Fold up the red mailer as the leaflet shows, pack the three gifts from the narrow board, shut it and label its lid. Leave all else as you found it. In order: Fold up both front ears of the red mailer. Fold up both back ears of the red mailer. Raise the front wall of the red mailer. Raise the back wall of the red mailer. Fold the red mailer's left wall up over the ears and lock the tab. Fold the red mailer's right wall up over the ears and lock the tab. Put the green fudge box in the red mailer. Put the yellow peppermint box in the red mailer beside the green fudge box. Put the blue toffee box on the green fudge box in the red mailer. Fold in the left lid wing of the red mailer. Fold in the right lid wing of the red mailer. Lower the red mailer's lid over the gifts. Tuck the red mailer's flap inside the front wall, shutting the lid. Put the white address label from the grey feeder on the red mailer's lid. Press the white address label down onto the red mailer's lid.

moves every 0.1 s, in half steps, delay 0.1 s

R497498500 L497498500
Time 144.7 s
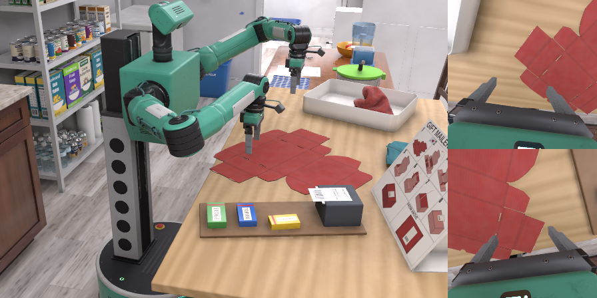C525 R530684647500600500472500404110e476643572 L578664744500600500472500404110e549623832

B496498497
B484493488
B469487478
B457483469
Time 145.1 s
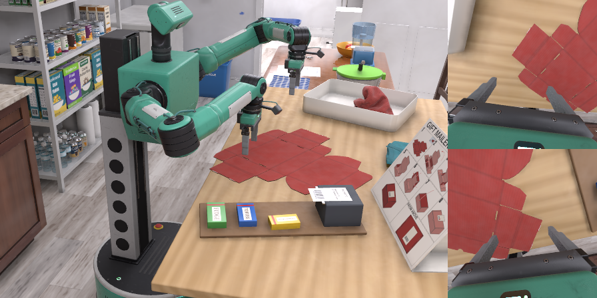C525 R525684645500600500469500405110e471643571 L575665741499600500470500405110e547623830

B451480465
B451480465
B458482469
B470488477
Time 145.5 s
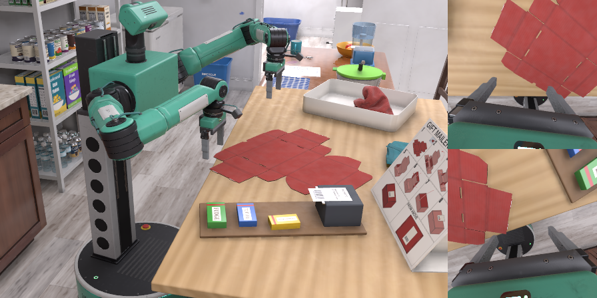C525 R493683634501600500460501408110e435643567 L552664725500600500461500408110e536623817

B485494488
hold
hold
hold
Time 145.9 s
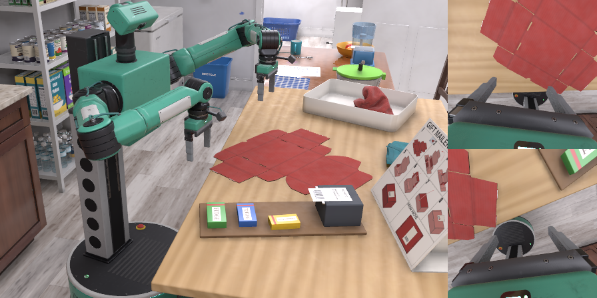C525 R485684631500600500457501409110e420643566 L547665721500600500458500409110e531623811

L492494501
hold
hold
R502500501
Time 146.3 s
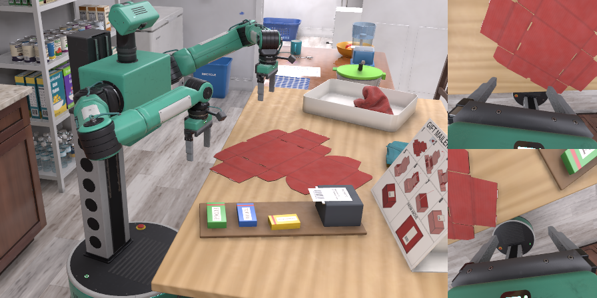C525 R484684631501600500457501409110e420643566 L546664721500600500458500409110e531623811

hold
hold
hold
R507502536500508500476 L519520525500508500475
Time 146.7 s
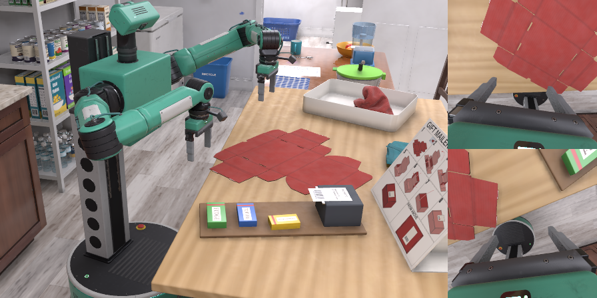C525 R485684632500600500457500409110e420643566 L547664721500600500458500409110e531623811

R519506570500518500460 L542542550500518500460
R525510588500522500464 L557556567500522500460
R525510588500522500461 L555554566498520499460
R520510584500520500500e580486544 L550550562498520499471e488532539
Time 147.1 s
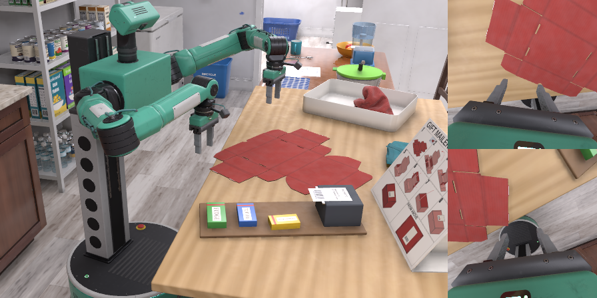C525 R489686645500600500447500415052e431642570 L556673731500600500447500415054e530629818

R520508584500520500472 L549550561500522500468
R522510583498520499500 L549552558501522498500
R523518581500520500484 L547558557501520498486
R518540568501518498500 L538568545498516499500
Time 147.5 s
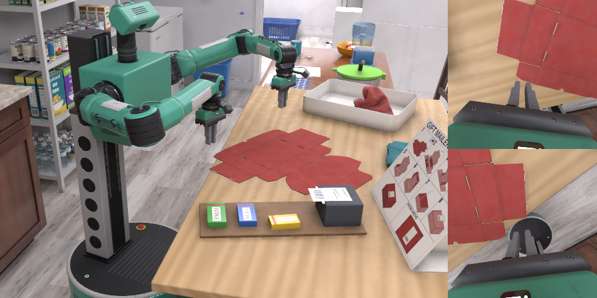C525 R494688663500600499435499424003e448639580 L567685743500600500435500424001e528636826

R512560550501514498500 L527580534498510499500
R503578525e525536517 L512588517501506498500e501526506
R498582506 L502588504
R496564499 L497564498
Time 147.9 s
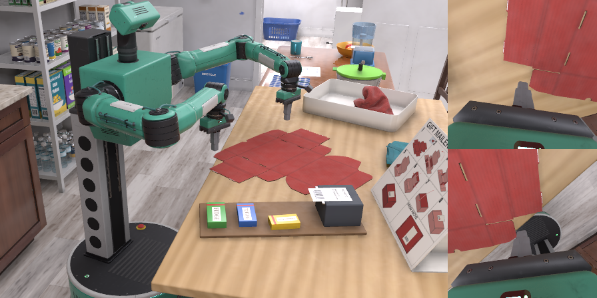C525 R497702672500600500429499430000e458644588 L572703749500600500429500429000e526643830

R496540499 L497540498
R497528500 L497526500
R497524500 L497524500
R498516499 L496514499
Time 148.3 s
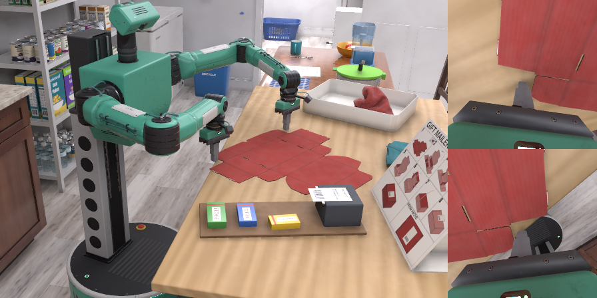C525 R497711672500600500429500430000e459650587 L572712749500600500429500429000e527646830

hold
hold
R504506505 L491506493
R507504513 L485504486
R515504519 L480504480
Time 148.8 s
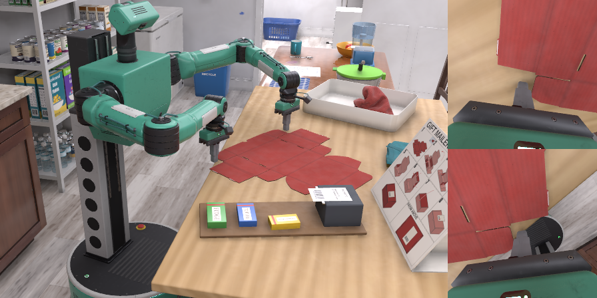C525 R497711672500600500429500430000e459650588 L572712749501600500430501429000e527647830

R517504521 L479504481
R512502514 L484500485
R507498508 L489498491
R505494506 L491492493
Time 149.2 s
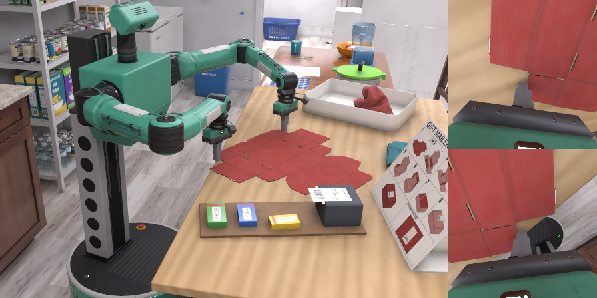C525 R499711675499600499429499430000e462650591 L570712747501600501430501429000e527647829

R504490505 L492488494
R498490499 L495490496
R492496494 L499498502
R492506494 L500506503
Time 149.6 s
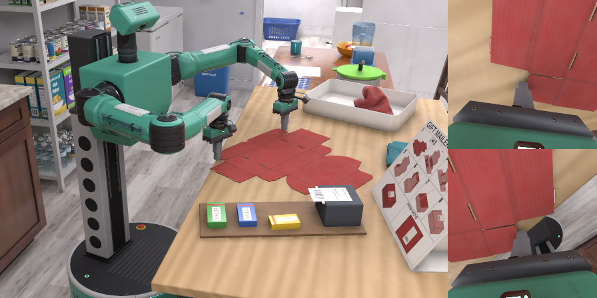C525 R499710675499600499429499430000e462650591 L570711747501600501430501429000e527647829

R497510498 L500508500
R504506505 L494504495e504498495
R508504509 L489502489e506492489
R508500509 L490500490e505494491
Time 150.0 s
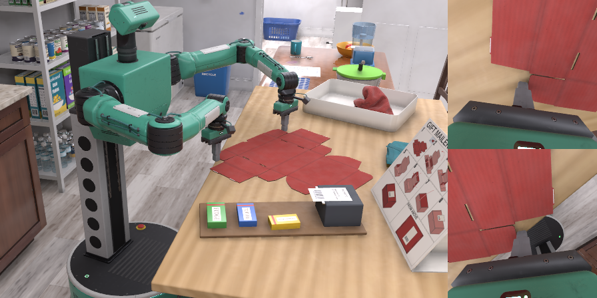C525 R499711675500600500429500430000e461650590 L570712747500600500430500429000e527647829

R506494505 L492494491
R507480508 L490480490
R508464509 L487464487
R510458513 L482456484
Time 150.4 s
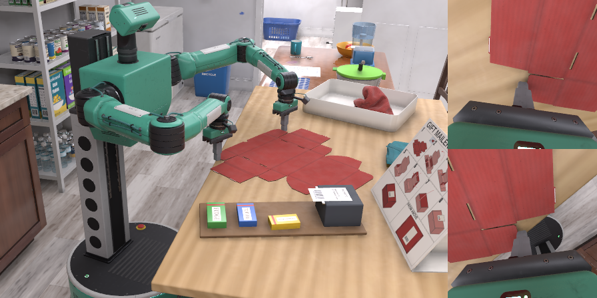C525 R500710675499600499429498430000e462650591 L570711747501600501430501429000e527646829

R510462513 L484462485
R499478502e497486498 L495478496
R489498489 L508500509
R482526484 L513526515
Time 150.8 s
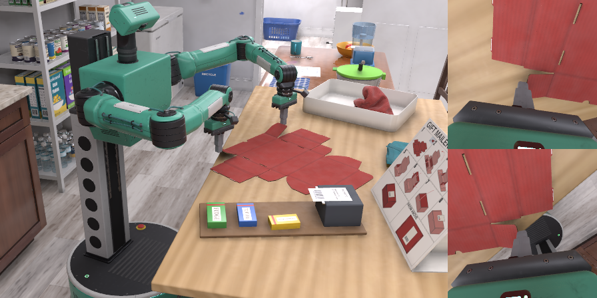C525 R501703676499600499429499429000e463646592 L568704745501600501429501429000e527643829

R485544486 L509542512
R495534496 L499532502
R504514505 L492512494
R507498511 L487496490
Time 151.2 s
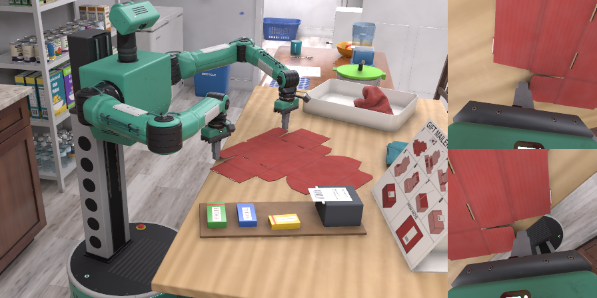C525 R499710674500600500429500430000e461650589 L571711748500600500430500429000e527646829

R507488511 L486488489
R513466513502500497500 L482468484498500503500
R518448519505502494500 L476450476494500505500
R529444531509502489500 L466444466491500508500
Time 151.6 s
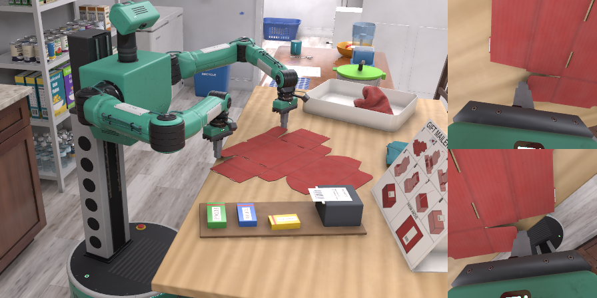C525 R500707676500600500429500429000e463649591 L569708746500600500430500429000e527645829

R539454538513500487500 L458454457487500513500
R547470547513500487500 L451472449487500513500e507492488
R550486549511500489500 L452486450490500510500e508494486
R544498547 L451496452494500505500e513496477
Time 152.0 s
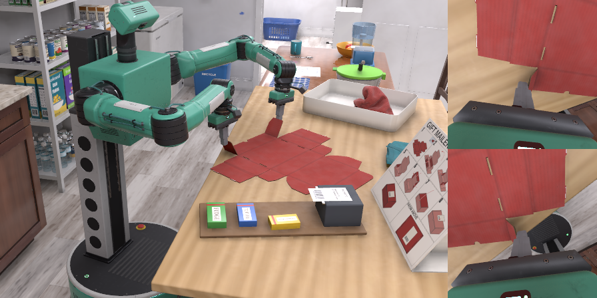C525 R507698683507600507429510430000e465645595 L561698739493600493430490429000e528643828

R541512542 L452510455e515500474
R538528539 L456528458499500502500e516504472
R534542534 L463540463
R523552526 L471550472
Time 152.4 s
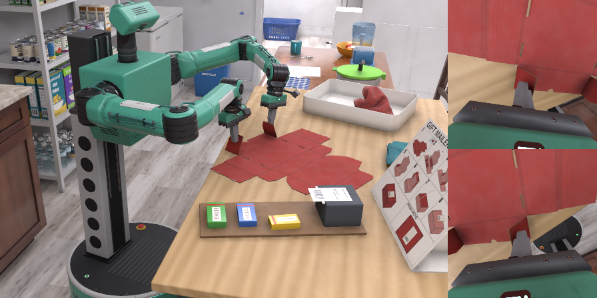C525 R517700692509599510430513430000e472647603 L552701729491599490430487430000e530642823

R515554517e514528518 L478552480
R507536508e507512511 L489534489
Re504506505 L494512495
hold
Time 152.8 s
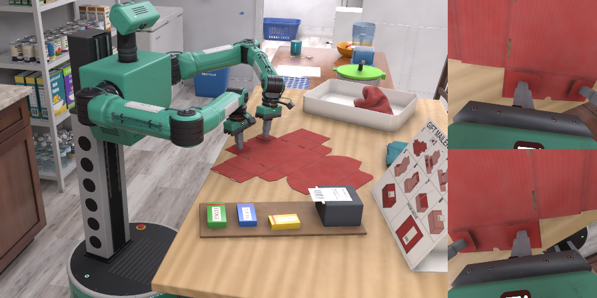C525 R521709696510599510430514430000e476651607 L548710725491599490430486430000e532645820

hold
R485472483 L516472515
R468440463 L537440534
R453432440 L559432548
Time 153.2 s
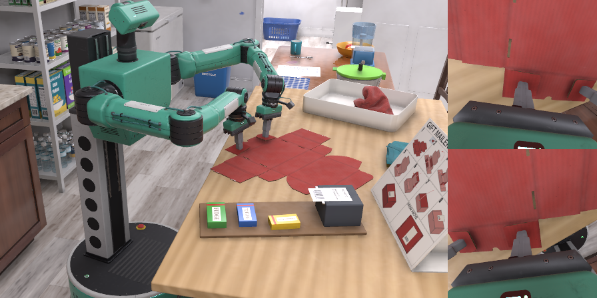C525 R520708695509599510430513430000e475651606 L549708726490599490430486430000e532645821

R448452427 L569450548501500498500
R478480412498500503500 L584478522502500497500
R512500403495500506500 L595500488504500495500e527494450
R536514401495500506500 L598514462506500495500e539492421
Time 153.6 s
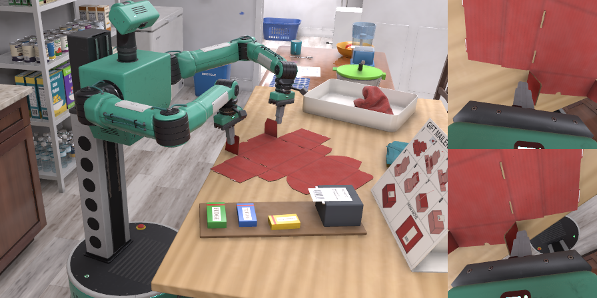C525 R512698681510599509430513430000e464646593 L564698734491599490430487430000e530643824

R545518403495500506500 L595516452508500493500
R545516406494500505500 L592516450506500492500
R544516408494502505500e484502485 L592518450505500491500
R544518408494500505500 L592518450506500492500
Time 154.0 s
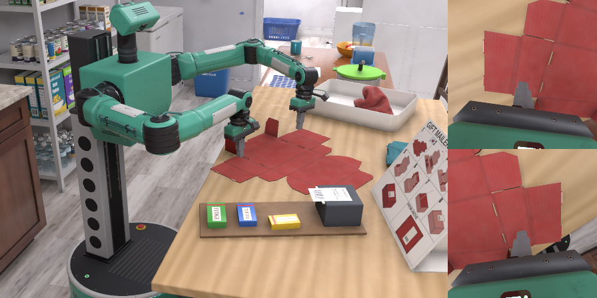C525 R522701660505600506429507430000e458649587 L585702726494600495430492429000e538643807

R547518404494500505500 L593518448506500492500
R548518406495500504500 L592518447506500492500e521516382
R542518414495500504500 L586518451505500491500e514514381
R525522446 L553520468
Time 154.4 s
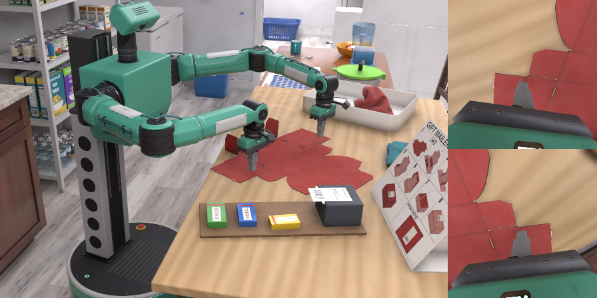C525 R532705641501600502429502430000e456649585 L604706716498600498430497429000e543645786

R508526481 L517524488
R499524502 L500526500
R498522503 L499524502
R497516500 L498516499
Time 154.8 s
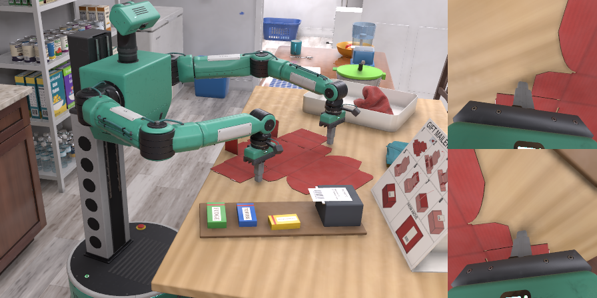C525 R535710634500600501429500430000e456652584 L611711712500600500430500429000e544648777

hold
hold
R508508506499500502500 L492506491
R517504514 L484504485
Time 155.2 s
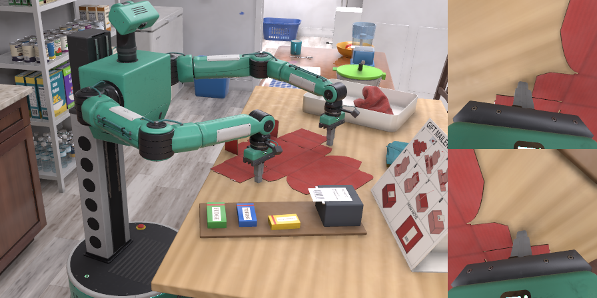C525 R535711634501600501429501430000e456652585 L611712712501600499430500429000e544649776

R522504520 L479504478
R520504520 L479504478
R512502514 L482500484
R504498508 L490498490
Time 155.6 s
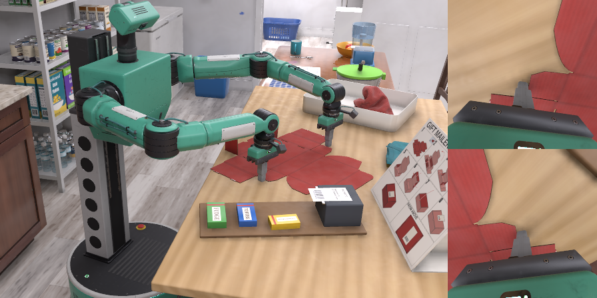C525 R539711636499600500429499430000e459652588 L609712709501600500430501429000e544648776

R504494508 L492492491
R502490507 L492488491
R496490502 L495492496
R491496498 L499498502
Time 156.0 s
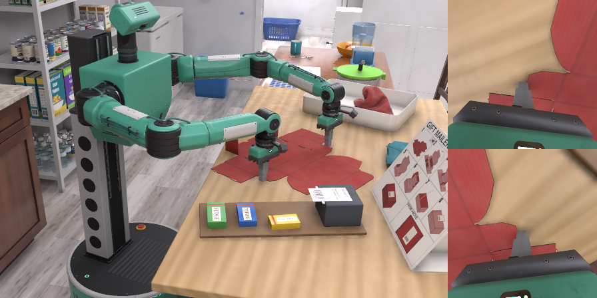C525 R539711637499600499429498430000e460652588 L609711709501600500430501429000e544648776

R492506497 L502506504
R496510499 L500508503
R502508504 L492506494
R507504511 L487504490
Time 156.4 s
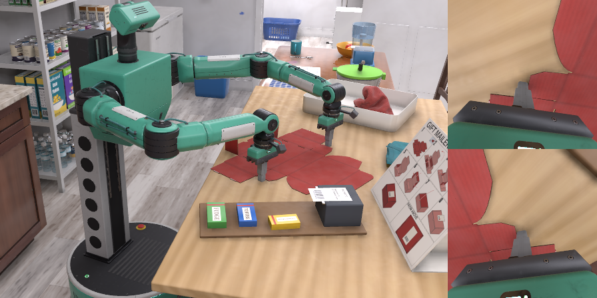C525 R538711636500600500429500430000e459652587 L609712709501600500430500429000e544649776

R509500512 L487500490
R505494509 L492494494e501496488
R507480511 L490480490e499488489
R509464512 L487464487e500486487
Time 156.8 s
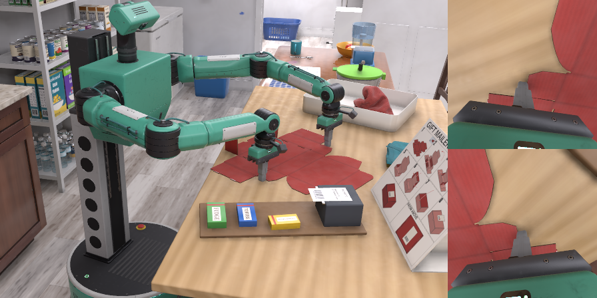C525 R539711636499600499429499430000e460652588 L609712709501600500430501429000e544648776

R509456515 L482458484e499482484
R509460515 L484460485498500503500e499486484
R498478503 L494478495
R486500492 L508500509499500502500
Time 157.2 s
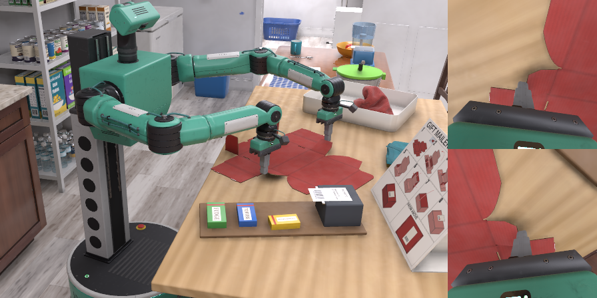C525 R540704638499600499429499430000e461649590 L607704707501600500430501429000e543644776

R482526484 L513528515
R485542486 L510542513
R494534498 L499534504
R505512506 L491512495
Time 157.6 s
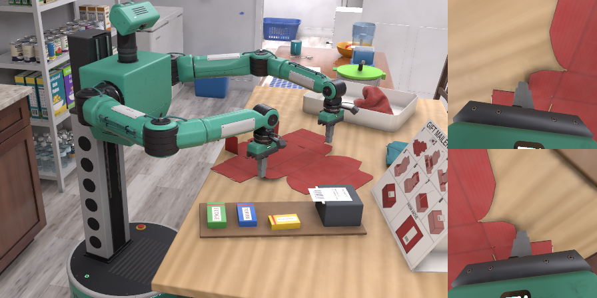C525 R538708636500600500429500430000e458651587 L610709709500600500430500429000e544647776

R509496512 L487496490
R509488512 L486486489
R512468514502500497500 L482466484498500503500
R518450522505500494500 L476450476495500506500
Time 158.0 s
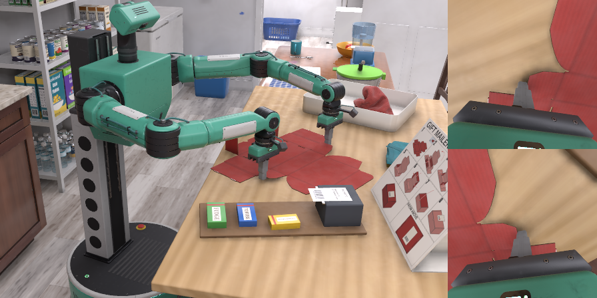C525 R539709637499600500429499430000e460652588 L608710709501600500430501429000e544647776

R530444533510500490500 L466446466490502510500e498480486
R538452542513500487500 L458454457489502511500
R545470550513500487500 L451472449487500513500
R549488551510500490500 L451488449490500510500
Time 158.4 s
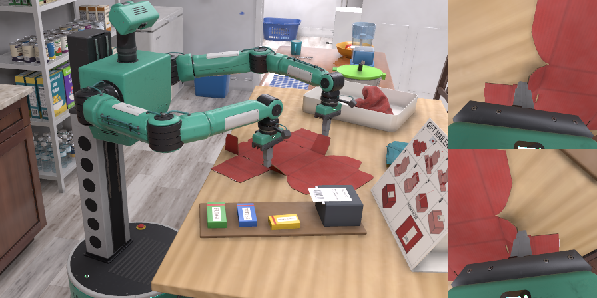C525 R544698642505600505429507430000e462648591 L603699703495600495430493429000e543643775

R548498550506500492500 L452498455492500507500
R543512546 L450510456
R536528541 L455526460e501510483
R531540535 L463542463
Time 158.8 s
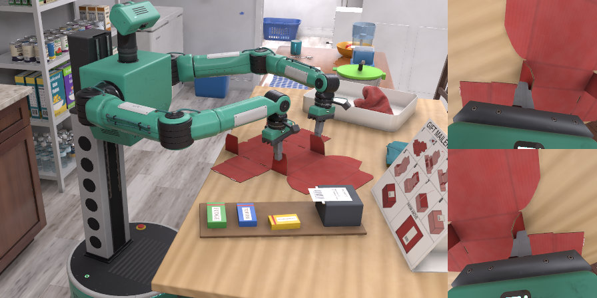C525 R554698652510599510430514430000e469649598 L593699693490599490430486430000e544644774

R526552525 L472552471
R516554518 L479554481
R507536511 L489534491
L494512498
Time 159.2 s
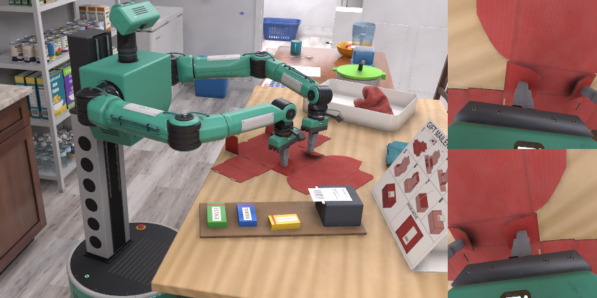C525 R560708658510599510430514430000e474654605 L587709687490599490430486430000e544648772

R499506502
hold
R497502500 L497502500
R489480491 L507480511
R478454480 L520456523
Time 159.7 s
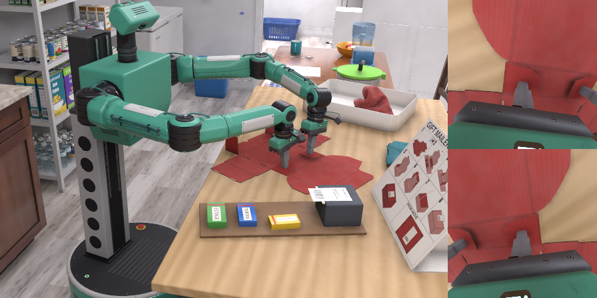C525 R561709658510599510430514430000e474655605 L587710687491599490430486430000e544648772

R465442467 L532442537e499474504
R454448462e469474458 L537448544
R450464453e462478455 L544460547
R454468454500502500500 L543470549501502498510
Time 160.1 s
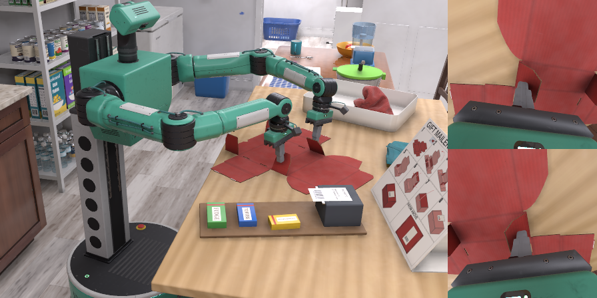C525 R554700652510599510430514430000e469650598 L594701694490599490430486430000e544643775

R469462478500514503500 L513476548501514498507
R491446505500528503510 L481466544500528497500
R500458523499536504500 L460468542501534496506
R504474524499536504509 L458470541501536496511e493482548
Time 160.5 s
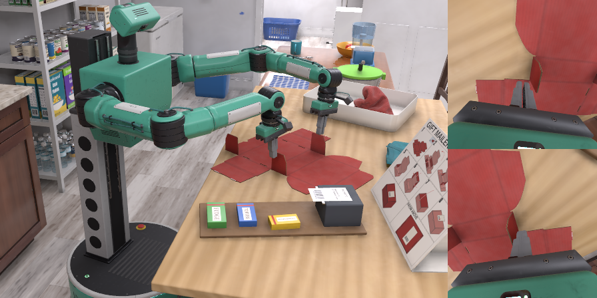C525 R548692647510599509423514438008e464645593 L597695703490599491424487437004e543642781

R505486519499536504500 L458474538500536497500e493482545
R506490518500536503509 L456478540500536497505
R506494518500536503500 L451486543500536497500
R508494519500534503509 L447486545500536497505
